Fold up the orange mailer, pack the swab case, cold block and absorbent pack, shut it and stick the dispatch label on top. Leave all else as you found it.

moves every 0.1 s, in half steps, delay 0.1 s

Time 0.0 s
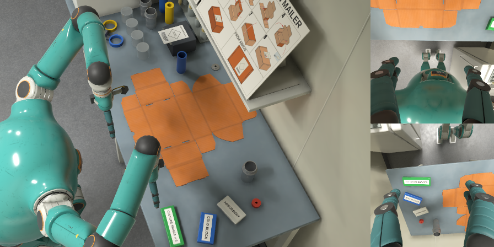C558 R486857414501600500468500595126t500425646i512574647m488574647e458811344 L449847470500600499533499405126t500575645i512426647m488426647e429806540

hold
R500494500 L500494500e507504500
R497480499e487474501 L497480499e520504498
R497464499501500497500e479450503 L496464498501500497500e523496496
R497448499e473436505 L497452499e519484493
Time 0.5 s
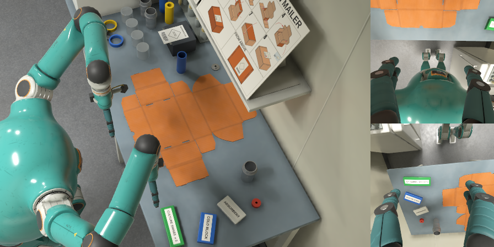C558 R486854413501600501468500595126t500425646i512574647m488574647e457809345 L449844470501600500532499405126t500575645i512426647m488426647e431807540

R497440499e472432507 L497442499e513476490
R497446499e476436507 L497448499e504470491
R497452499502500499500e478438506 L497452499502500499500e499466494
R499456498e475436505 L499456498e494464494
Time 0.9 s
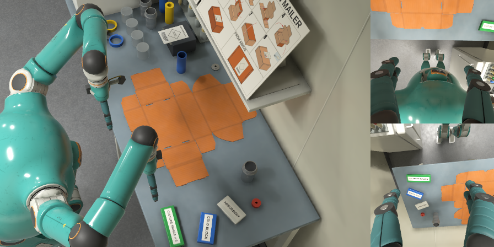C558 R485841413502600501468500595126t500425646i512574647m488574647e450792346 L448831470502600500533499405126t500575645i512426647m488426647e434800538

R500454500e474434511 L499454498e491464493
R500458500e475436512 L500458500e490468494
R501464502e476438514 L503464501e488474495
R505476501498500501500e478440518 L505476501498500501500e487480498
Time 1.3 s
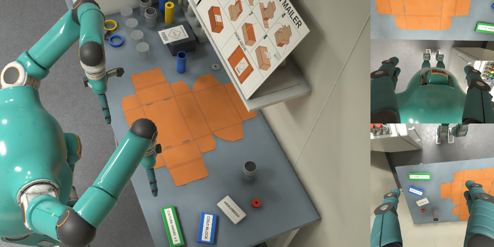C558 R485831413503600501468499595126t500425646i512574647m488574647e444778348 L448822470502600500533500405126t500575645i512426647m488426647e431792536

R507496500498500504500e490460518 L508492502498500504500e493498500
R505508501 L508506502e503510501
L505508501
hold
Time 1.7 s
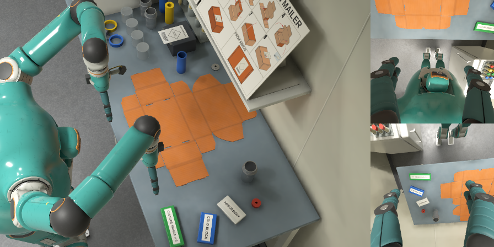C558 R486832414500600500468500595126t500425646i512574647m488574647e443773351 L449822470500600499533499405126t500575645i512426647m488426647e431792536

hold
hold
B499499494
B496498479
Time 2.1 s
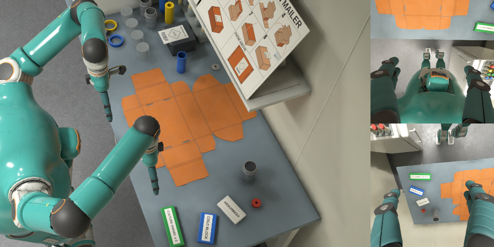C558 R486831413501600500468500595126t500425646i512574647m488574647e443774350 L449821470500600499532499405126t500575645i512426647m488426647e431793536

B492497461
B490496448
B489495445
B491495453
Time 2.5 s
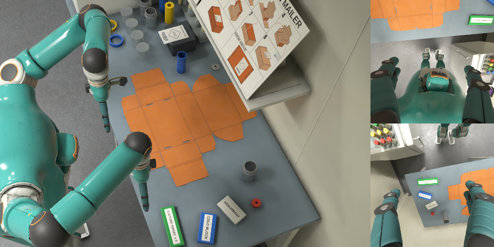C558 R478831396501600500482500598126t500425646i512574647m488574647e427773340 L449821457500600499519499402126t500575645i512426647m488426647e441793525

B494497469
hold
hold
hold
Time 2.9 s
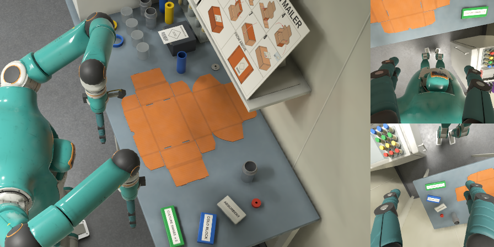C558 R474831389501600500487500599126t500425646i512574647m488574647e420774336 L449821452500600499514499401126t500575645i512426647m488426647e445793520

hold
hold
hold
hold
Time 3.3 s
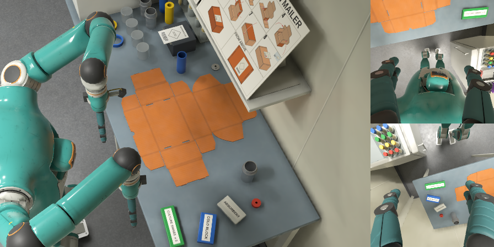C558 R474831389501600500487500599126t500425646i512574647m488574647e420773336 L449821452500600499514499401126t500575645i512426647m488426647e444793520

hold
hold
R501498497500502500500
R502494492501506497500
R505490485501512495500
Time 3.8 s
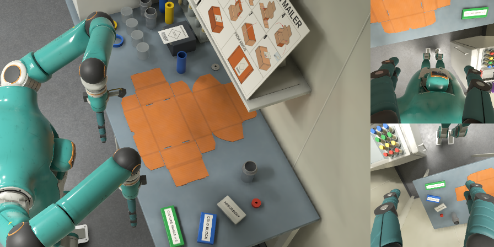C558 R475831389501600500488500599126t500425646i512574647m488574647e420773336 L449821452500600499514499401126t500575645i512426647m488426647e444793520

R506488478503518494500
R507484473504524491500
R508480465504530491500
R511476459506534490500e473506474
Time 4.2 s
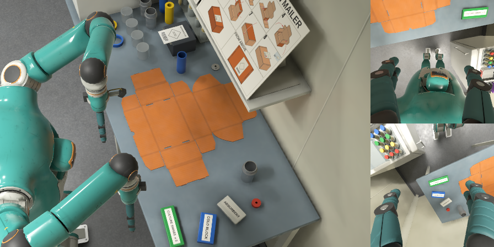C558 R476827383508600502506497600126t500425646i512574647m488574647e416775331 L449821452500600499514499401126t500575645i512426647m488426647e444793520

R510476454508538486500e468508470
R511476452511544487500e468514465
R511478447514548487500e471522462
R512480445516552488500e471528459
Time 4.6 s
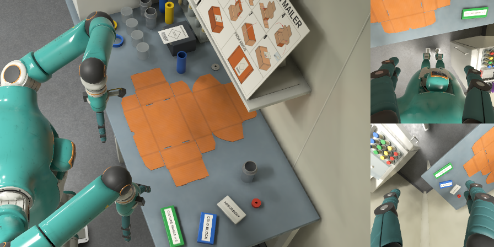C558 R479822372519598506536487592126t500425646i512574647m488574647e410778323 L449821452500600499514499401126t500575645i512426647m488426647e444793520

R509482444518554487500e474534455
R510484446522554490500e476538456
R512490449524554490500e482542457
R515498454526556494500e489548458
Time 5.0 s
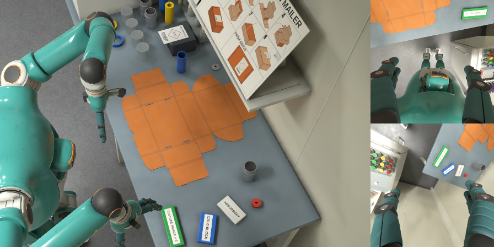C558 R482818360530594513568469567126t500425646i512574647m488574647e405787313 L449821452500600499514499401126t500575645i512426647m488426647e444793520

R519502461529556494500e496552461
R521508469531554498500e505556465
R523512480533552501500e514560469
R527514491536550502500e523560475
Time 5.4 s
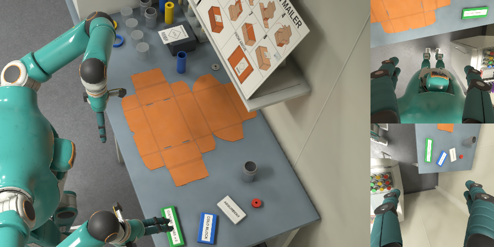C558 R486819353539590521586456526126t500425646i512574647m488574647e406799306 L449821452500600499514499401126t500575645i512426647m488426647e444792520

R531516505534548503500e533558481
R533516517534544506500e541556487
R537516532533542509500e553552495
R538510545530536508500e558542503
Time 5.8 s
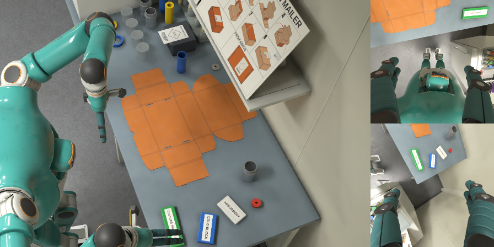C558 R494823356544585530590459484126t500425646i512574647m488574647e415811303 L449821452501600499514499401126t500575645i512426647m488426647e444792520

R539526558521524508500e567540512
R541550571509506507500e571540519
R539564582495492503500e577534529
R532568590488484500500e577526536
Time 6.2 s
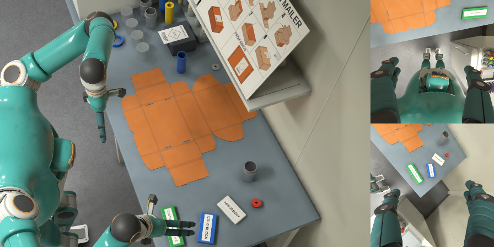C558 R502832371542585533590466474126t500425646i512574647m488574647e430819307 L449821452500600499514499401126t500575645i512426647m488426647e444792520

R523560598485478497500e576518543
R515552600484476496500e572510548
R507544598483478494500e565500552
R502538594481478491500e559496553
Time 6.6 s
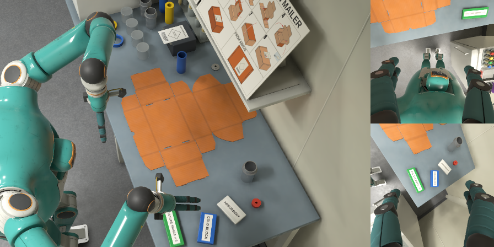C558 R506844392538588529592462493126t500425646i512574647m488574647e446822318 L449821452500600499514499401126t500575645i512426647m488426647e444792520

R496534588481478491500e555494554
R494530580482480490500e547490553
R491524572484480489500e538484549
R489518564484482489500e532482546
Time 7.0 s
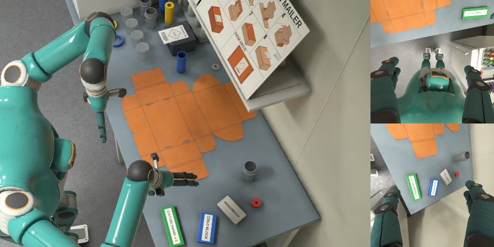C558 R505851410541588523588455513126t500425646i512574647m488574647e456819329 L449821452500600499514499401126t500575645i512426647m488426647e444792520

R488518555485484490500e528486544
R491514547488486491500e522486538
R492514537490488492500e517486529
R493510527491490493500e511488523
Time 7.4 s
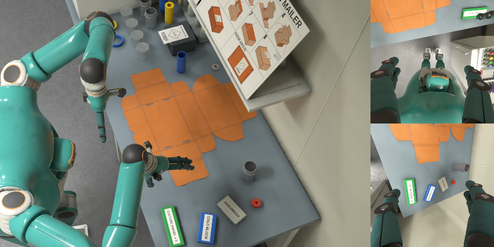C558 R503854420545587519583451527126t500425646i512574647m488574647e461816338 L449821452500600499514499401126t500575645i512426647m488426647e444793520

R495504519494494494500e508492518
R495498512498496497500
R496506505498498501500
hold
